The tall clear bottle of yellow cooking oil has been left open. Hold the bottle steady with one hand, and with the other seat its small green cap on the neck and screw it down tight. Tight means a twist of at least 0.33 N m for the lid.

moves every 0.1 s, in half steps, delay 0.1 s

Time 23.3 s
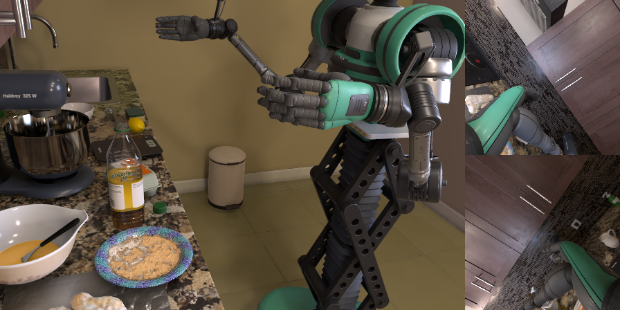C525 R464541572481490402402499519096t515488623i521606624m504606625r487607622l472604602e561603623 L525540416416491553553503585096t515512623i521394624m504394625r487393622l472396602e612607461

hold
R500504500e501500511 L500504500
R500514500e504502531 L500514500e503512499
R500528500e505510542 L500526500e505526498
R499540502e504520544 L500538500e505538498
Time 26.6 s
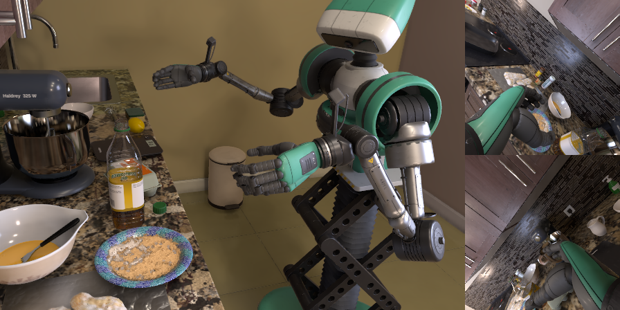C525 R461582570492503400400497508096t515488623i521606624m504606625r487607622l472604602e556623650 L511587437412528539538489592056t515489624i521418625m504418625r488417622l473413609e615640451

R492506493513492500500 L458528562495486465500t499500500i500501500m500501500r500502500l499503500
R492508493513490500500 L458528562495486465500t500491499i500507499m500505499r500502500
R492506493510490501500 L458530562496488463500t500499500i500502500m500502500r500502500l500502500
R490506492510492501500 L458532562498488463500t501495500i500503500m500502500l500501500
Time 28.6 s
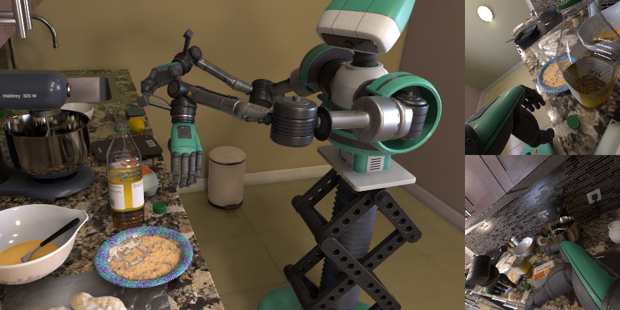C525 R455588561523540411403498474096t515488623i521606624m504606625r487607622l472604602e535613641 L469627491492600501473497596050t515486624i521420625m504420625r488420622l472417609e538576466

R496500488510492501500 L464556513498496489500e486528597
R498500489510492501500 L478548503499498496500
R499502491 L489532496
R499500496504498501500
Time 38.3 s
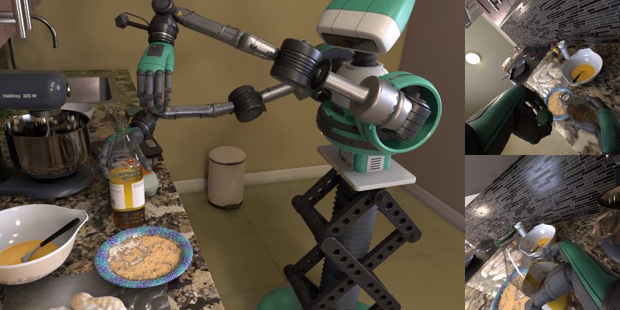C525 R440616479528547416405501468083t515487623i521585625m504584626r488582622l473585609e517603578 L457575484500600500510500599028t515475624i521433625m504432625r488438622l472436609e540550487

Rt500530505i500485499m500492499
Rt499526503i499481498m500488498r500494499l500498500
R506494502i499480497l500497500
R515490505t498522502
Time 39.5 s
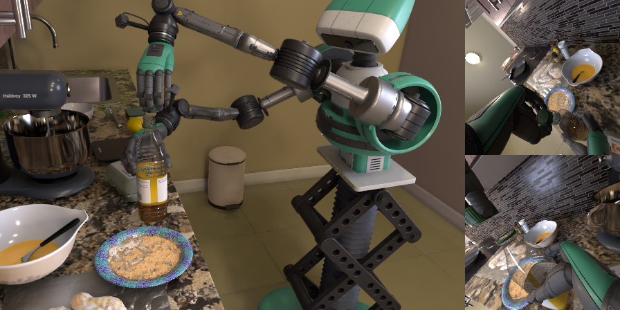C525 R455615486528547416405501469069t514499626i520582625m504582625r488582621l473579609e520615594 L457575484500600500510500599028t515476624i521433625m504432625r488438622l472436609e540550488

R509504503 L502508501
R504504501 L502514501
Rt501519502i500483498r500494500 L501510498
hold
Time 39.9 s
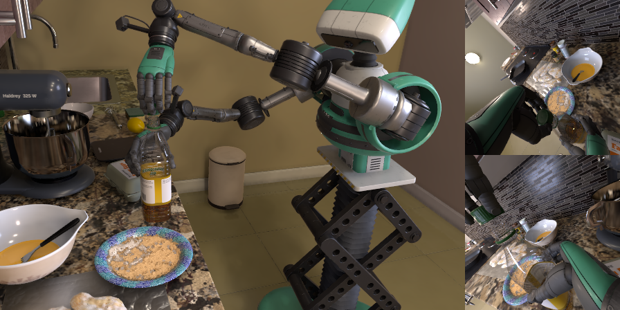C525 R457616486528547416405500469069t514499626i520582625m504582625r488582621l473579609e521617596 L458577484500600500510500599028t515476624i521433625m504432625r488438622l472436609e539550486

hold
R500504500500500500500
hold
R501502498t498519502r500494499 L500500500
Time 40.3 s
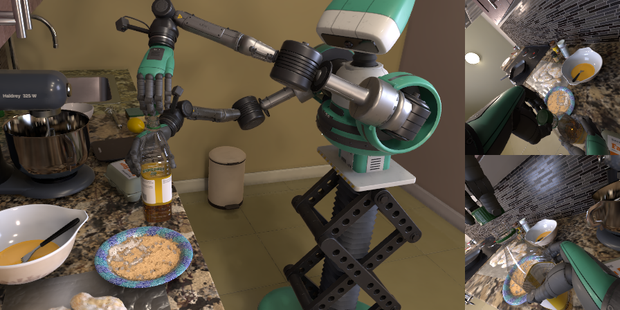C525 R457616486528547416405500469069t516498626i521581625m504582625r488581622l473579609e521617596 L458577484500600500510500599028t515476624i521433625m504432625r488438622l472436609e539551486

L501504498
L503508499
L503508497
L503506499
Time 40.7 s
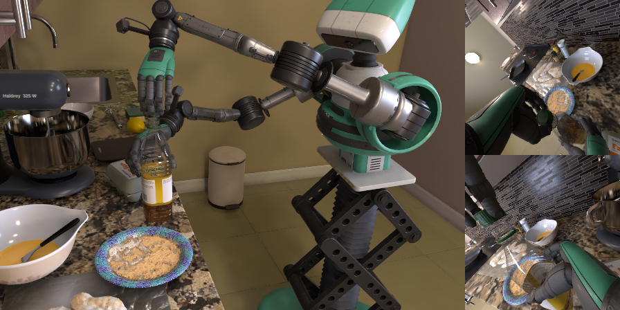C525 R457616486528547416405500469069t516497626i521581625m504582625r487580622l473579609e521617596 L458578484500600500510500599028t515476624i521433625m504432625r488438622l472436609e539551484

Rt497519502
hold
hold
L498502499
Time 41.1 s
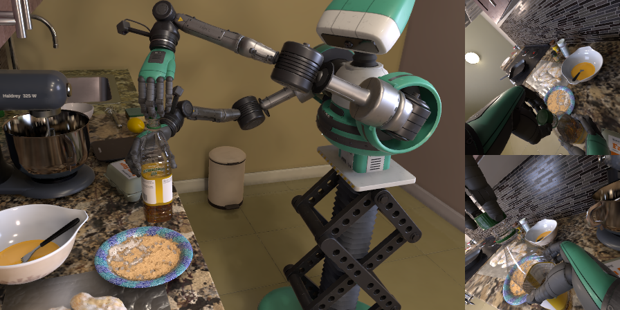C525 R457616486528547416405500469070t515497625i521581625m504581625r487580622l473579609e521617596 L458578484500600500510500599028t515476624i521433625m504432625r488438622l472436609e540551483

L498506499
L500514500
Rt497519502m501492499 L501520498
L501520498
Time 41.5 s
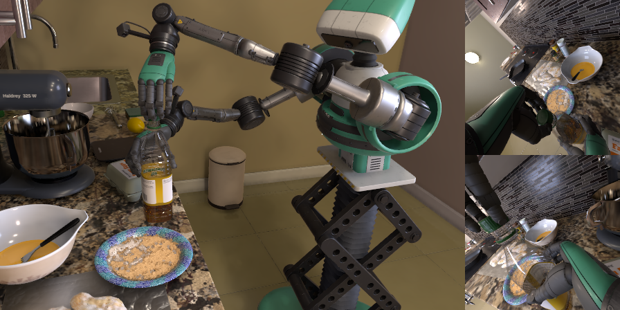C525 R457616486528547416405500469070t515497625i521581625m504581625r487580622l473579609e521617596 L458581484500600500510500599028t515476624i521433625m504432625r488438622l472436609e539552482

L500514500
hold
R500502500
hold
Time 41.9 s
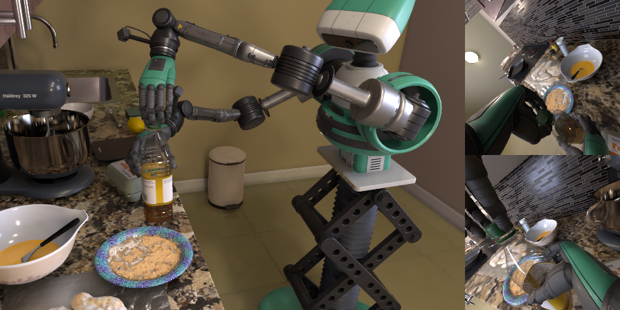C525 R457616486528547416405500469070t514497625i521581625m504581626r487580621l473579609e521617596 L458583484500600500510500599028t515476624i521433625m504432625r488438622l472436609e539552481

L499502497
L499502497500504500500
L499504497500524500500
L498504499500550500500
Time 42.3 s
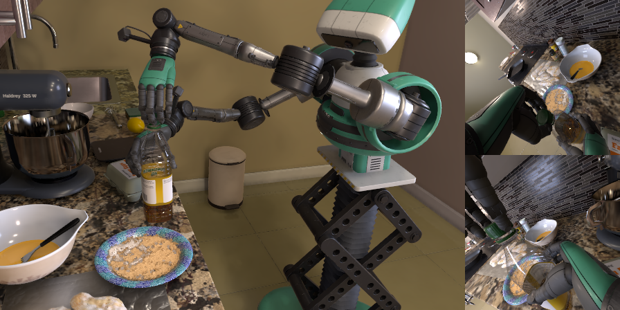C525 R457616486528547416405500469069t514497625i521581625m504581626r487580621l473579609e521617596 L458583484500600500513500599028t515476624i521433625m504432625r488438622l472436609e539552480

L499504497501578498500e535484404
L501506498501596498500
L503506499501604498500
L502508501503608499500e545516405
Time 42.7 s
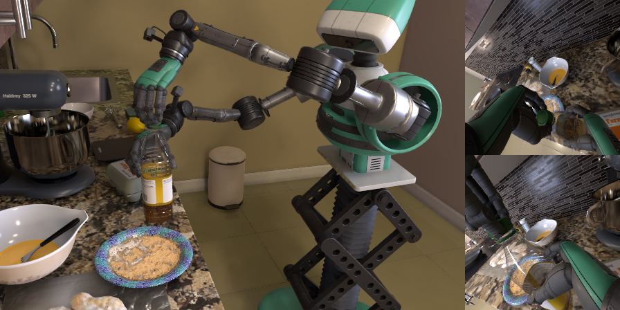C525 R457616486528547416405500469069t514497625i521581625m504581626r487580621l473579609e521617596 L458583484500600500565500576028t515476624i521433625m504432625r488438622l472436609e545549463

L500508500503608499500e542524419
L502508501502608501500e533534433
L502508501502608501500e521542450
Rt499519502r501495500 L501508498502608501500e508544469
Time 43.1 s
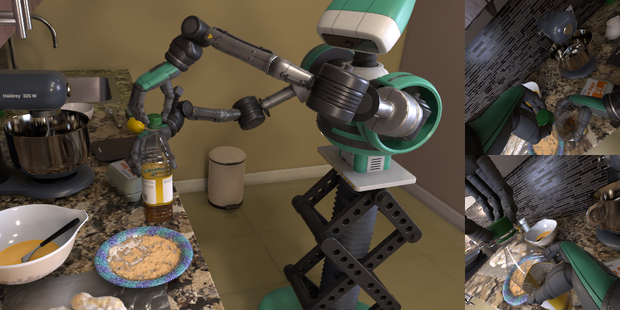C525 R457616486528547416405500469069t514497625i521581625m505581626r487580621l473579609e521617596 L459583485500600500600500508028t516476624i521433625m504432625r488438622l472436609e553554446

L501508496503608499500e492542491
L501508496501608498500e476536515
L499506496500608500500e461524540
L499506497502604501500
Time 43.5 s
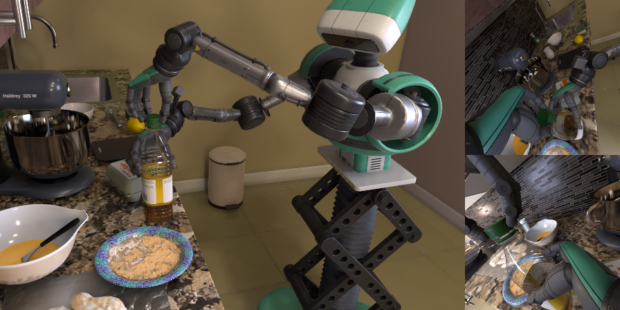C525 R457616486528547416405500469069t515497625i521581625m505581626r488580622l473579609e521617596 L459583485500600499571500429028t516476624i521433625m504432625r488438622l472436609e550563447

L499506497503584499500
L501506498501562498500t501481495i500511497m500506498
L501506498500534500500t500493499i500504499m500502500
Lt500501500i500499500m500499500r500499500l500499500
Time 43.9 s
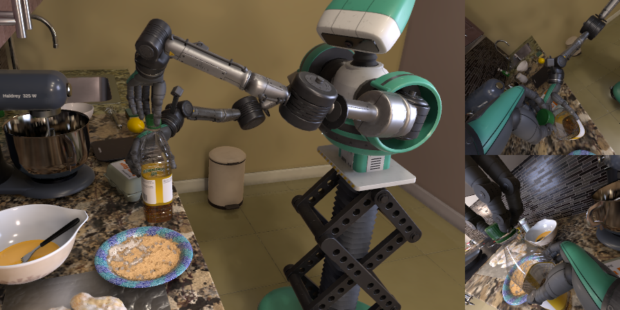C525 R457616486528547416405500469069t515497625i521581625m505581626r488580622l473579609e521617596 L460583485500600500533500406028t516476624i521433625m504432625r488438622l472436609e543562459

Rt500519502i500485498 Lt500501500r500498500l500498500
Lt500502500i499498500m500498500r500497500l500497500
Lt500502500i500498500m500498500r500497500l500497500
Lt500505500i500494500m500494500r500493500l500493500
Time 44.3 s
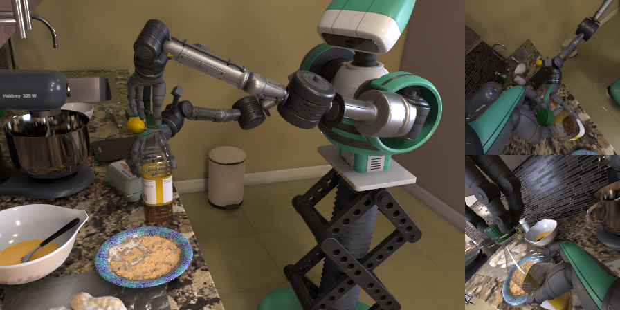C525 R457616486528547416405500469069t515497625i521581625m505581626r488580622l473579609e521617596 L460583484500600500531501405033t516479624i521431625m504430625r488436622l472434609e542562461

Lt499504500i500494500r500489500l500489500
Lt499502500
hold
Rm499493499 L500498500500498500500t499502500i500498500m500498500r500496500l500496500
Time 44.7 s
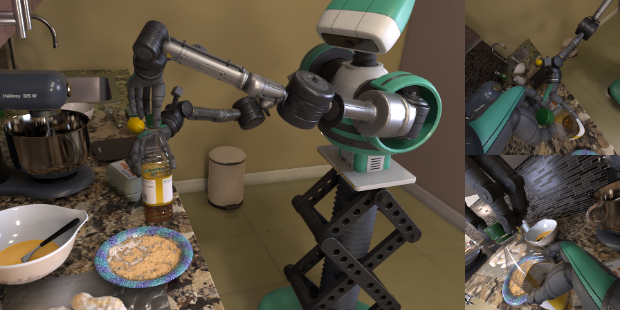C525 R457616486528547416405500469069t515497625i522581625m505581626r488580622l473579609e521617596 L459584484500600500531500405042t515482624i521425625m504425625r488425622l472423610e542562461

L500498500500482500500t500504500i500496500m500495500r500495500l500495500
L498498499500460500500
L499498497498430499500e545504423
L500498500498406499500t500501500
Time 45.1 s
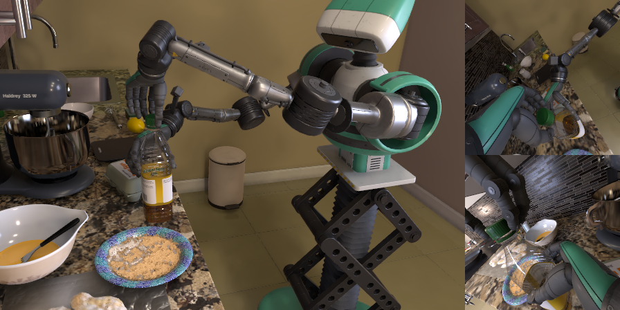C525 R457616486528547416405500469069t515497625i521581625m504581626r488580622l473579609e521617596 L459583484500600500550500413049t515485624i521421625m504420625r488420622l472418610e544563455

L502498501500394500500
L499498502501392503500
L497498503501392503500e522460491
L497498503499392502500
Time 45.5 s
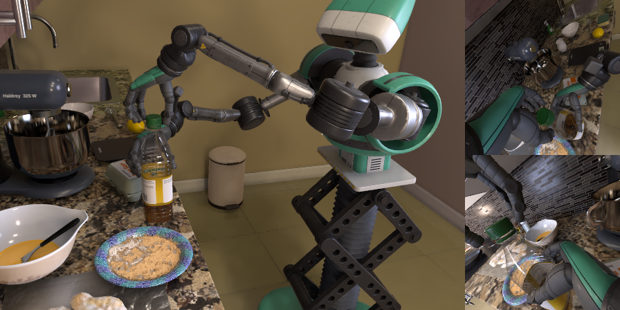C525 R457616486528547416405500469069t515497625i521581625m504581626r488580622l473579609e521617596 L459583484500600500596500471051t515486624i521421625m504420625r488420622l472418610e554560443

L497498501500392500500
L496500499500390500500e475462555
L496498499498390499500
L498498499497390501500
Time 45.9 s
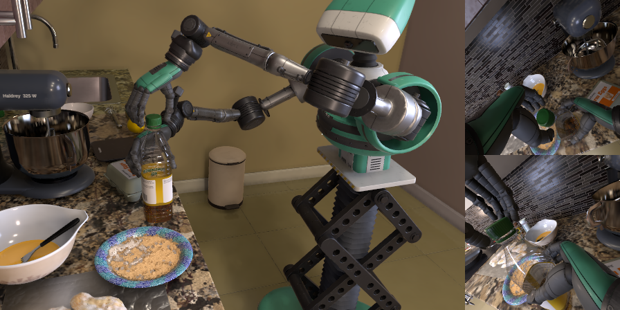C525 R457616486528547416405500469069t515497625i521581625m504581626r488580622l473579609e521617596 L458583484500600501583500556051t515486624i521421625m504420625r488420622l472418610e550550453

L500498500498392499500
L500498500498396499500e452498615
L500500500498414499500
L501500503498438499500
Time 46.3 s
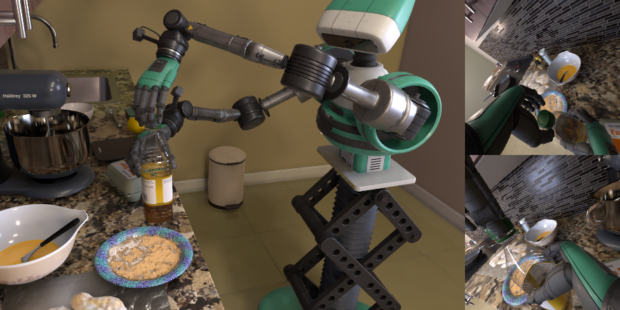C525 R457616486528547416405500469069t515497625i521581625m504581626r488580622l473579609e521617596 L458583484499600500531500595051t515486624i521421625m504420625r488420622l472418610e543549468

L502502501501466498500
hold
hold
hold
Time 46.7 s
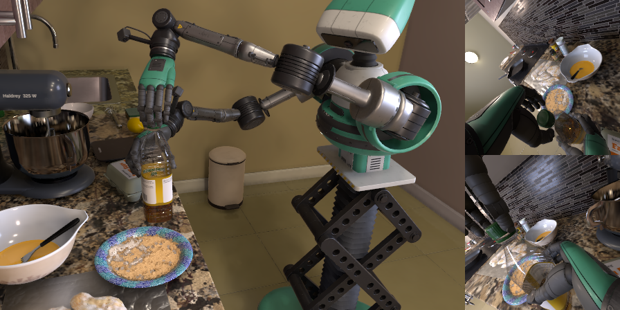C525 R457616486528547416405500469069t515497625i521581625m504581626r488580622l473579609e521617596 L458583484500600500511500599051t515486624i521421625m504420625r488420622l472418610e540551480

L501500503t500497500i500502500m500502500r500503500l500502500
L502500507t500494500m500501500r500506500l500505500
Lt501480497i500510499m500505499l500505500
Lt500497500i500504500m500504500l500502500
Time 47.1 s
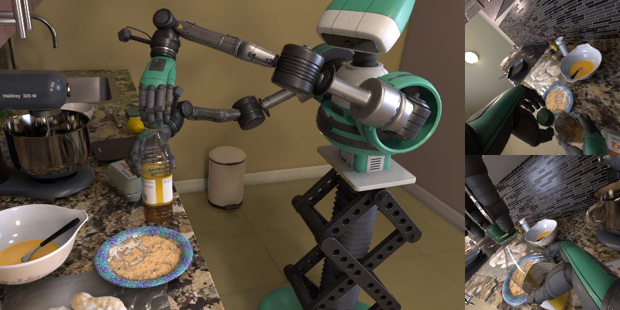C525 R457616486528547416405500469069t515497625i521581625m504581626r488580622l473579609e521617596 L458583485500600500511500599041t515479624i521424625m504422625r488425622l472422610e540551480

Lt500498500i500504500m500504500r500505500l500504500
Lt499506501i500498501m500504501r500505500
Lm500504501r500505500l500504500
Lm500504500r500505500l501504500
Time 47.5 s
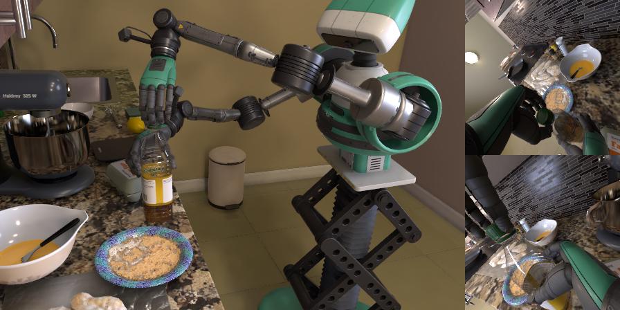C525 R457616486528547416405500469069t515497625i521581625m504581626r488580622l473579609e521617596 L458583485500600500511500599037t515479624i521426625m504426625r488429622l472425610e540551480

Lt500501500m500505500r500505500l501505500
Lm500505500r500505500l500505500
Lt500497500i500503500m500501500r500501500l500503500
Lt502479495i500512497m501504498r500499500
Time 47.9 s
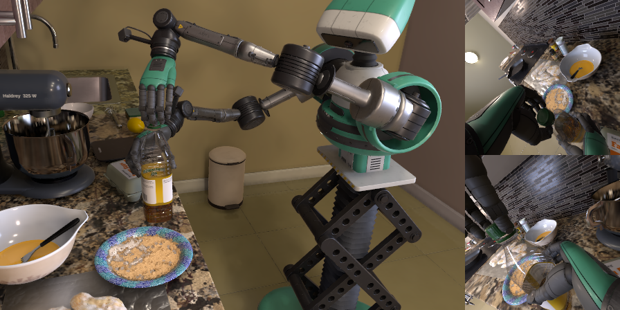C525 R457616486528547416405500469069t515497625i521581625m504581626r488580622l473579609e521617596 L458583485500600500511500599037t515480624i521426626m504431626r488435622l472431610e540551480

Lt504464488i500520495m501508497
Lt504463485i500520494m501511496
Lt502474491i499515496m500510497
L500498500500504500500t502474491i499517495m500512496r500502500l500502500
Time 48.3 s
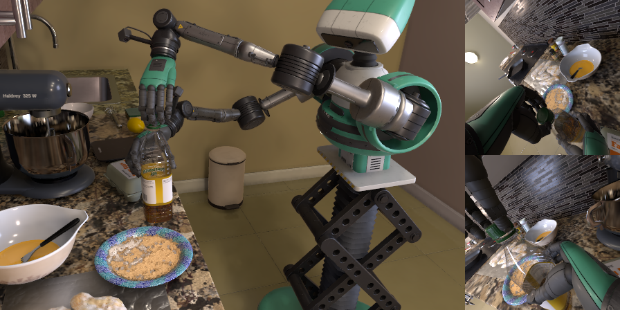C525 R457616486528547416405500469069t515497625i521581625m504581626r488580622l473579609e521617596 L458583485500600500511500599028t516473623i522430625m504430625r488434622l473431610e540551480

Rt499520502i499486498r499496500 L500500500500524500500t502473490
L501502498500550500500t503472490i499518495
L503502497501576498500e534482406
L503504499503596499500t503467487i499520494m501513496
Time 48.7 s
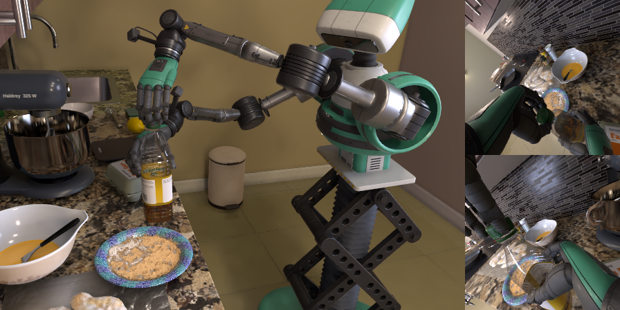C525 R457616486528547416405500469069t515498625i521581625m504581626r487580622l473579609e521617596 L458583485500600500535500594028t515473623i521430625m503430625r488436622l473433610e542550473

L502506501503606499500t504463484i499522493m501515495
L502506501503610499500t504462483i499523493e546520404
L502508501503610499500
L503508499503608499500
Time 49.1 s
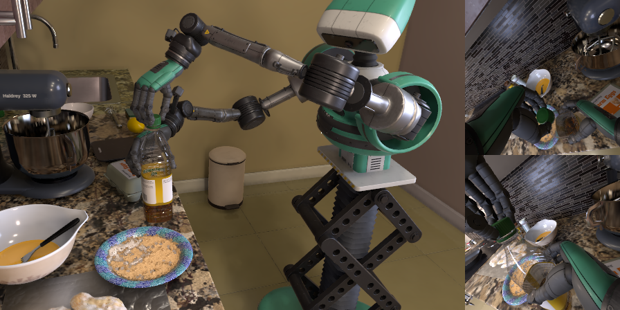C525 R457616486527547416405500469069t515498625i521581625m504581626r487580622l473579609e521617596 L459583485500600500590500544027t516473623i521430625m503431625r488436622l472433610e550550453

L501508498503608499500e522540453
L501508498503610499500e507540473
L501508498503610499500e487540495
L499506497503604499500e471536516
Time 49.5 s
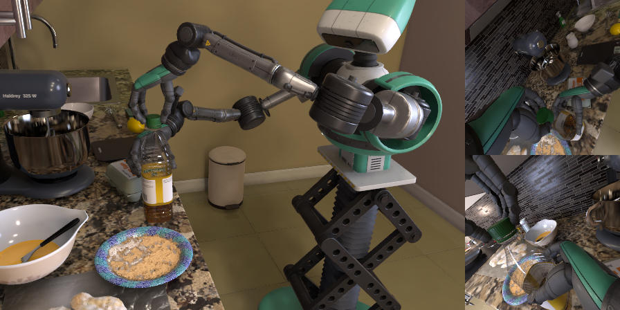C525 R457616487527547416405500469069t514497625i521581625m504581626r487580622l473579609e521617596 L460583485500600500595500467027t516473624i521430625m503431625r488436622l472433610e555558442

L500506500503580499500
L499506502503554499500
L501506503501528498500t499462483i499524492
hold
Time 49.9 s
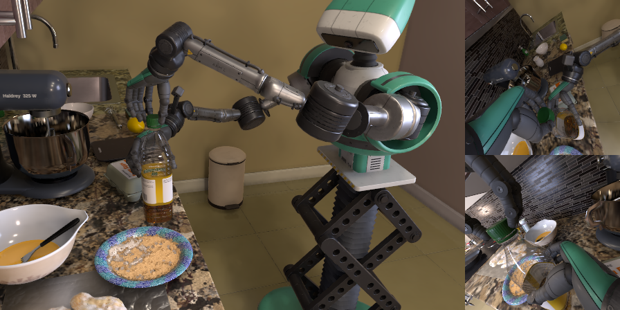C525 R457616487527547416405500469069t514497625i521581625m504581626r487580622l473579609e521617597 L459583485499600500567501426026t522472624i520430625m503433625r488436622l472433610e550563446

L502506501t494463482m502512495
hold
L499506502501504498500
Rm501494499 L499506502501516498500t493463483m502513495
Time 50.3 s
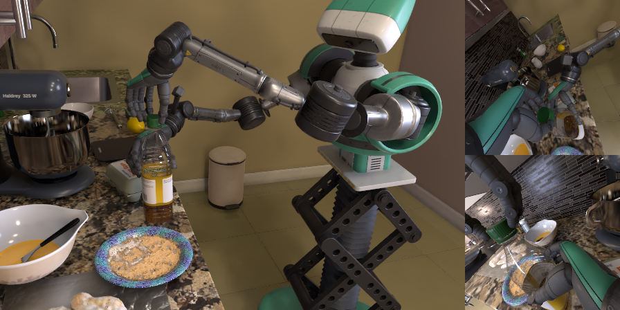C525 R457616487527547416405499469069t514497625i521581625m504581626r487580622l473579609e521617597 L459583485499600500566501425026t522472623i519429625m503432625r488436622l472433610e550563447

L501506503499526497500
L501506503499522497500t491463483
hold
hold
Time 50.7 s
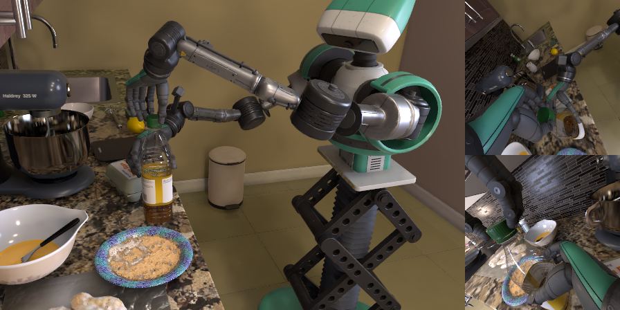C525 R457616487526547416405499470070t515497625i521581625m504581626r487580622l473579609e521617597 L459583485499600500557501418026t523472623i519429625m503432625r488436622l472433610e548564450

L502506501t489463482i502525491
Lt495471489i502519495m501510497
Lt496490498i501507499m501503499
Lt500501500i499500500m500499500r500499500l500499500
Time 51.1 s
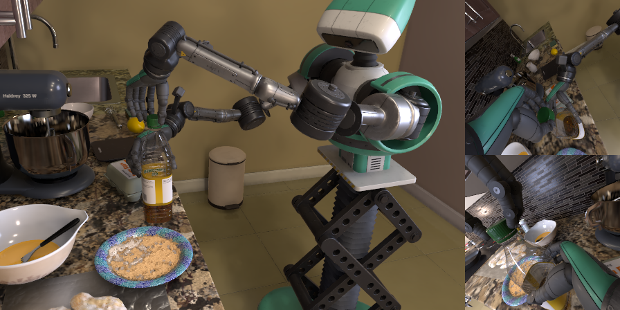C525 R457616486526547416405499470069t514497625i521581625m504581626r487580622l473579609e521617597 L459583484499600500557501418026t524473624i520429625m503433625r488436622l472433610e548564450

Lt498501500i499499500m500498500r500498500l500498500
Lt498501500i499498500m500497500r500497500l500497500
Lt498502500i500498500m500497500r500497500l500497500
Lt497507500i500494500m500494500r500493500l500493500
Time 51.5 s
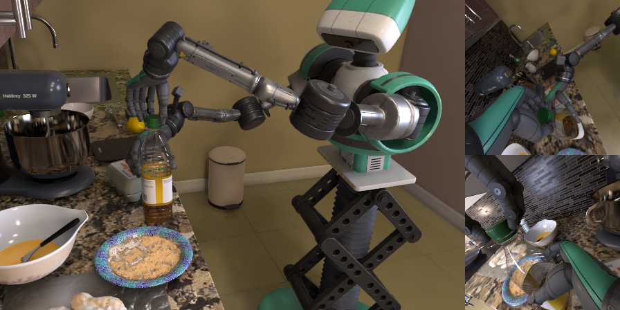C525 R457616486527547416405500469069t514497625i521581625m504581626r487580622l473579609e521617597 L460584485500600500556500417031t524474624i518427625m503430625r488433622l472431610e547564450

Lt494512500i501492500m501491500r500489500l500489500
Lt494509500i502495500m501494500
Lt495504500i502500500
R501502498t500515502i499490499m500495499r501497500 L500496500t497502500i501500500m500498500r500496500l500496499
